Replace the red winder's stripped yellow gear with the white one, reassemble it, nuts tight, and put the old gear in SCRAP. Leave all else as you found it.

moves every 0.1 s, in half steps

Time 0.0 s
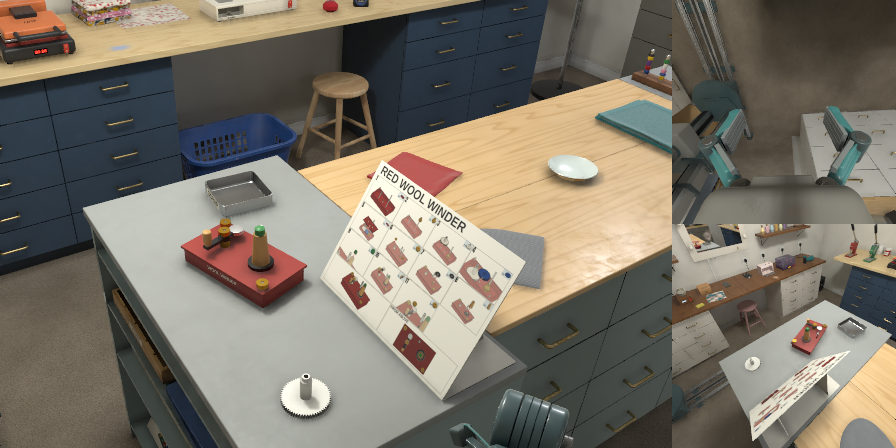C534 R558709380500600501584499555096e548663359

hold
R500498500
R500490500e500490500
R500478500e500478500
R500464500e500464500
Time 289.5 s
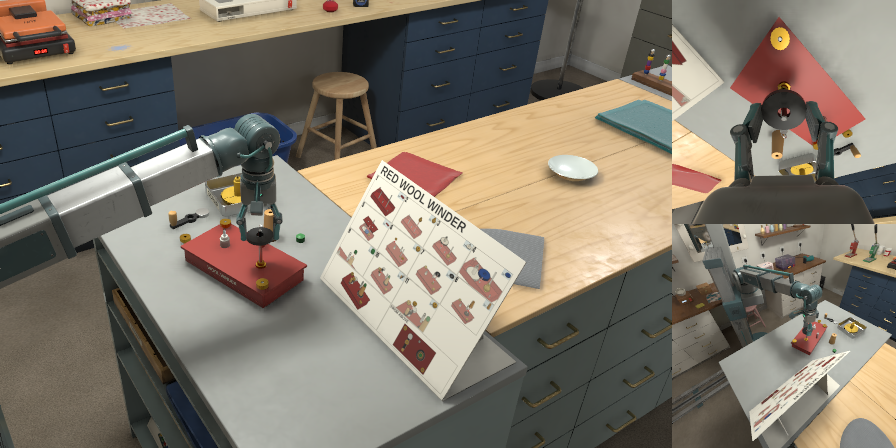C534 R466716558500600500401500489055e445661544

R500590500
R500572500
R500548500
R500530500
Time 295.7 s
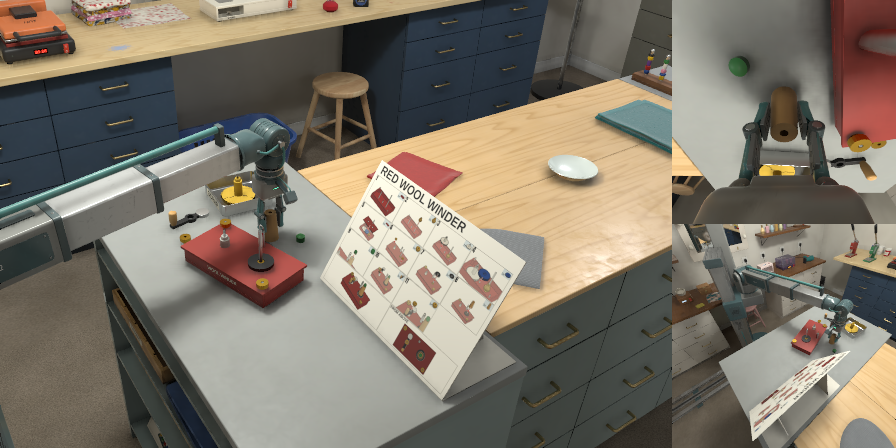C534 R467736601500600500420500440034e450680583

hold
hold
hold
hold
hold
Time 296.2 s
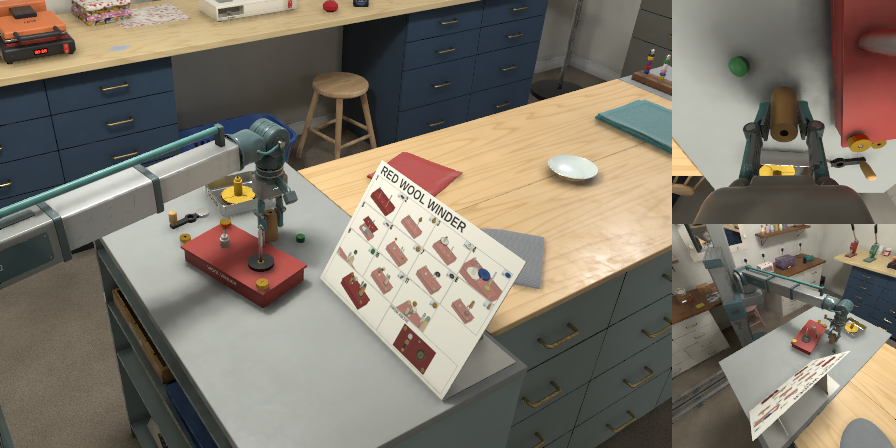C534 R467736601500600500420500440033e450680583

R500488500
R500474500
R500452497
R499436492500498500500
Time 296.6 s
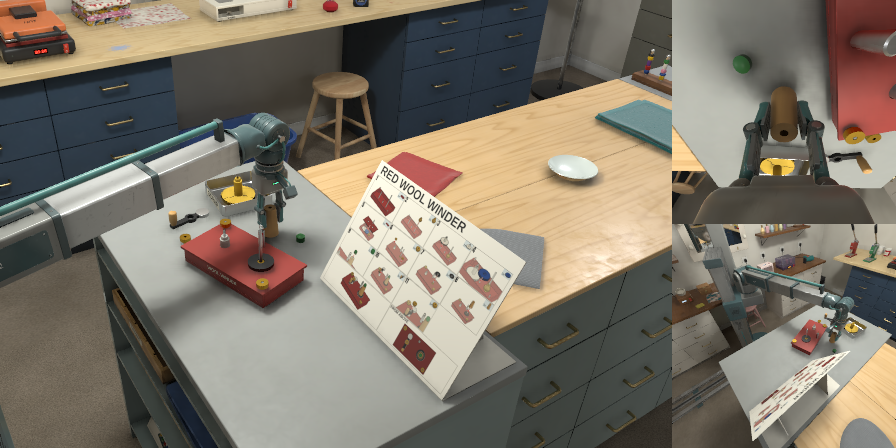C534 R467731601500600500420500440033e450677583

R499418477500496500500
R498406462500494500500
R498400442500492500500
R497400423498490499500
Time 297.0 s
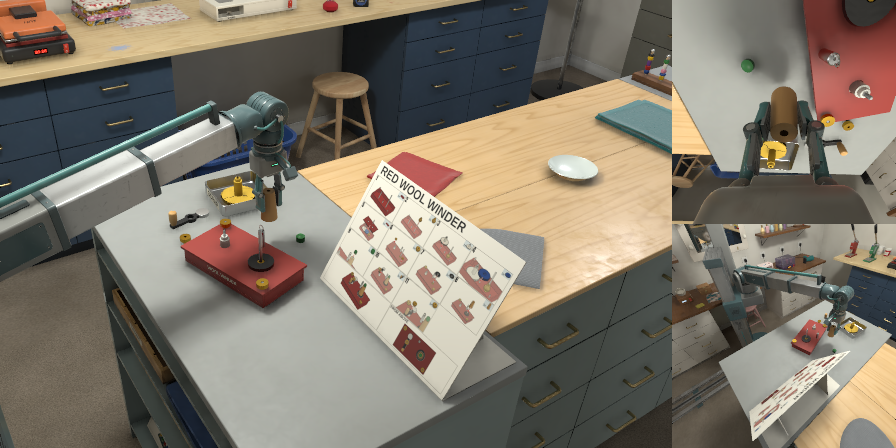C534 R467716594500600501422500437033e449664578

R494404409498490499500
R496410400500488500500
R496420393499486502500
R497430389499486502500
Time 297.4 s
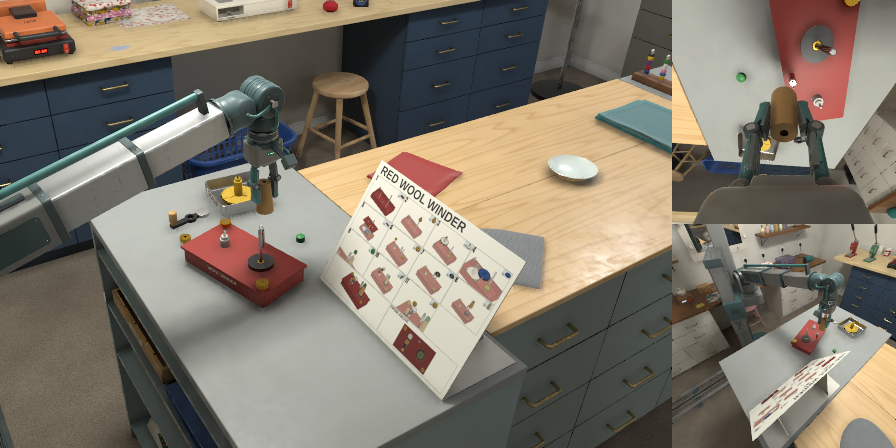C534 R466701577500600500427500431033e448651563

R496444390499486502500
R496458400500488500500
R495474422498490499500
R498490444498492499500
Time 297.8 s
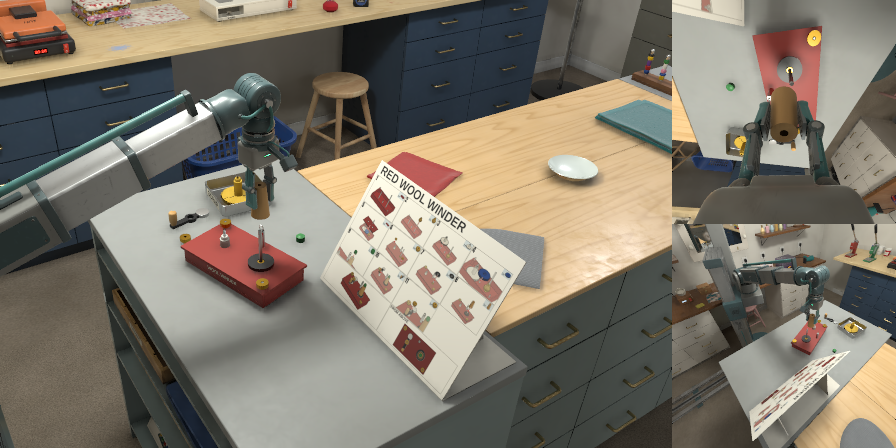C534 R466694561500600500432500427033e446644548

R499502467
R501508481
hold
R500504497
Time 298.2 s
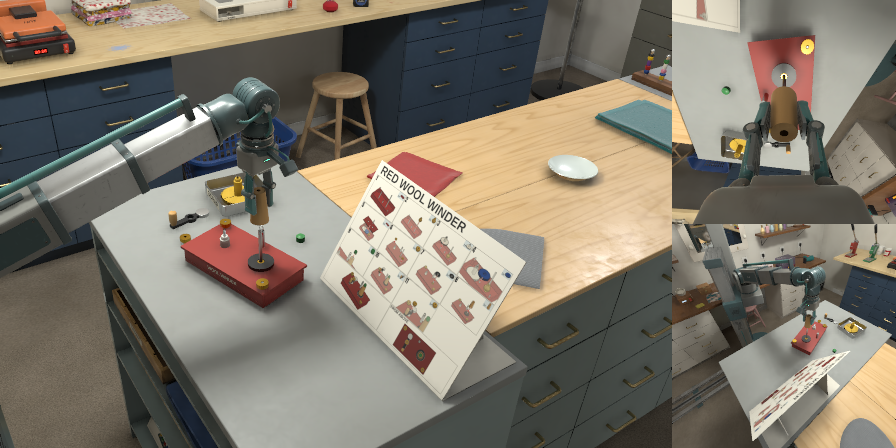C534 R466695558500600500433500426033e446645544

hold
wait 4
R500506500
R501512498
R501522498
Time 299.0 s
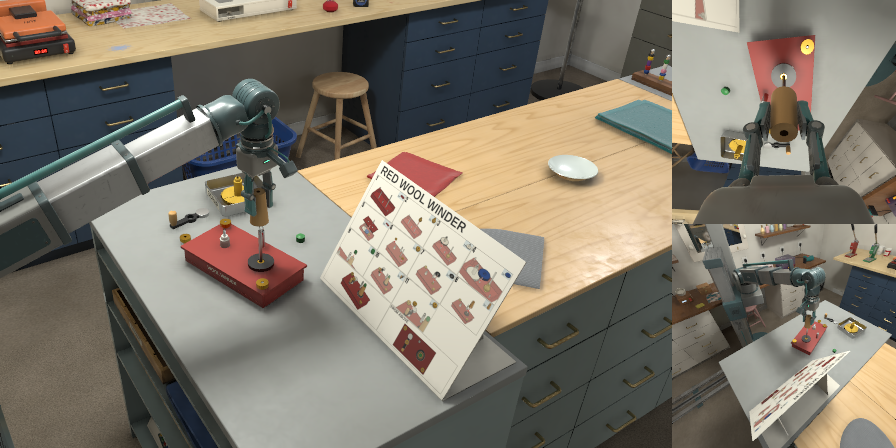C534 R466696558500600500433500426033e446645544

R500526500
R500526500
R500522500
R500516500
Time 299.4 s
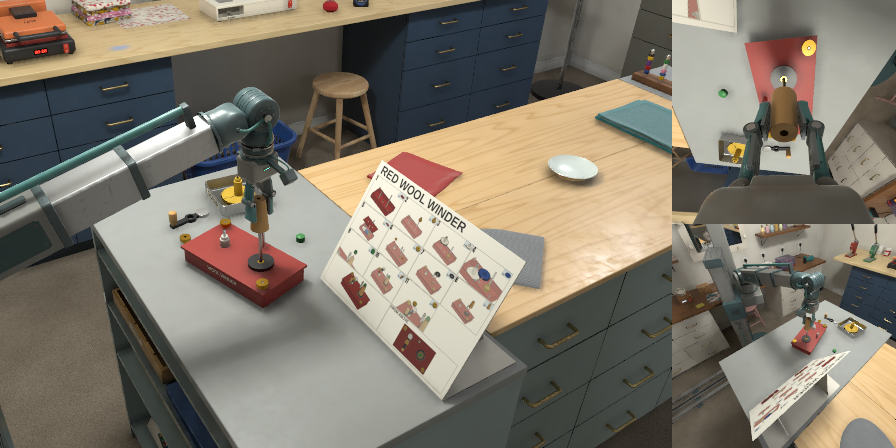C534 R466700558500600500433500426033e446649544

R500510500
R500508500
R500506500
hold
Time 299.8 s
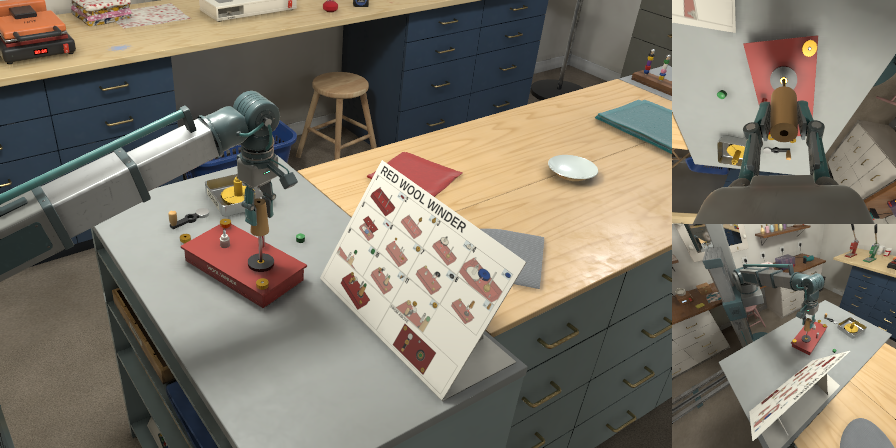C534 R466702558500600500433500426033e446651544

R500502500
hold
hold
R500508500
R500516500
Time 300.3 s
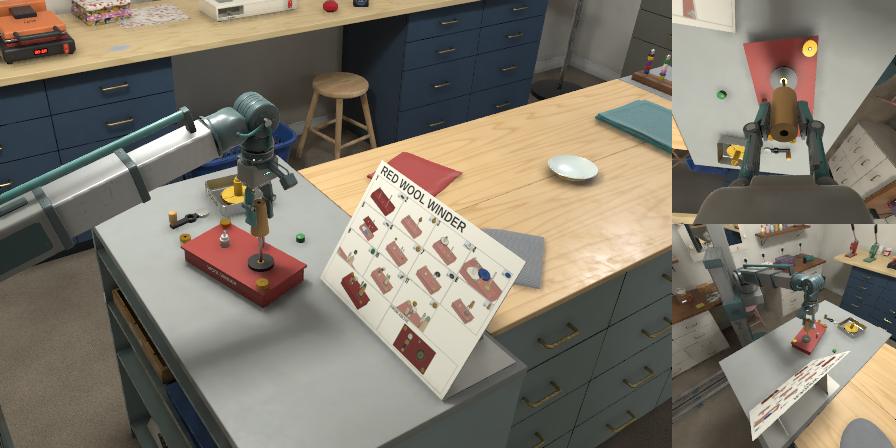C534 R466702558500600500433500426033e446651544

R500530500
R500542500
R500558500
R500568500
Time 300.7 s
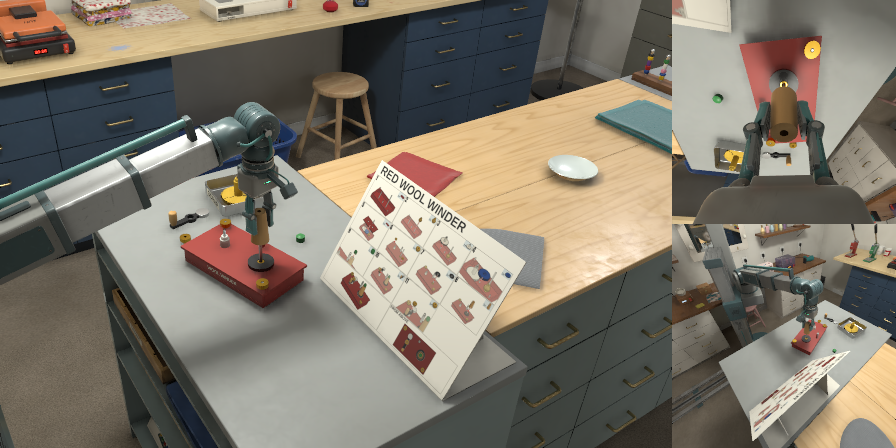C534 R466709558500600500433500426033e446657544

R500568500
R500560500
R500544500
R500530500
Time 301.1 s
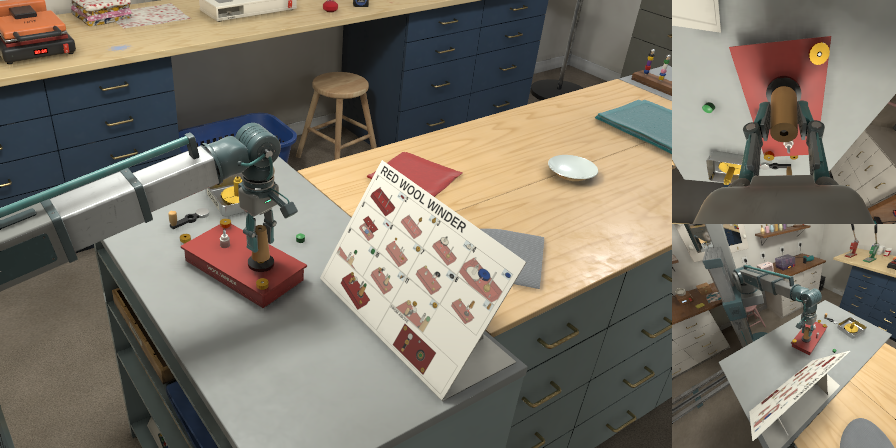C534 R466719558500600500433500426033e445666544

R500518500
R500512500
hold
hold
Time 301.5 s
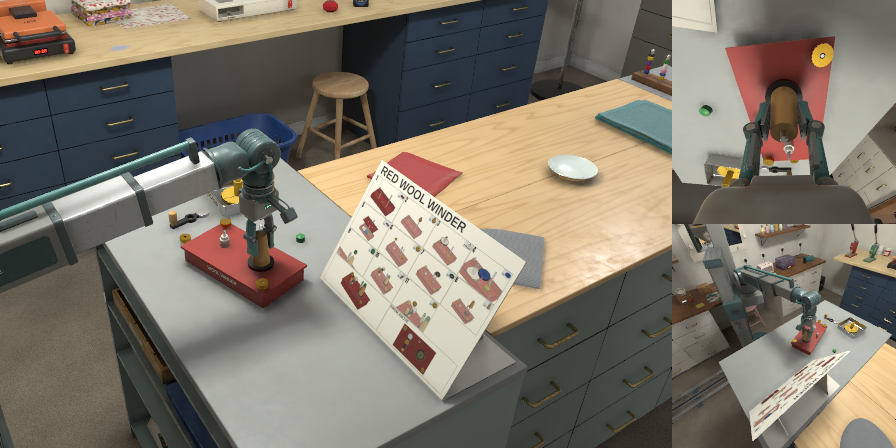C534 R466722558500600500433500426033e445668544

hold
R500502500500500500517
hold
hold
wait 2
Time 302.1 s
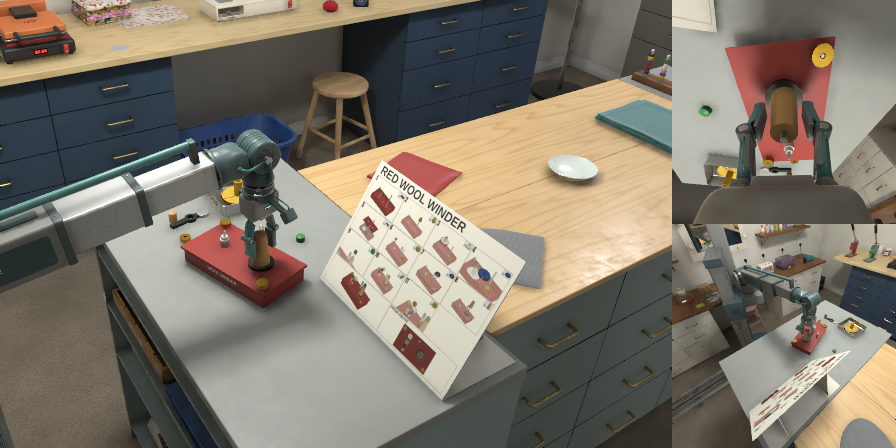C534 R466722558500600500433500426051e445668543

hold
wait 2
R500490500
R500478500
R500460500
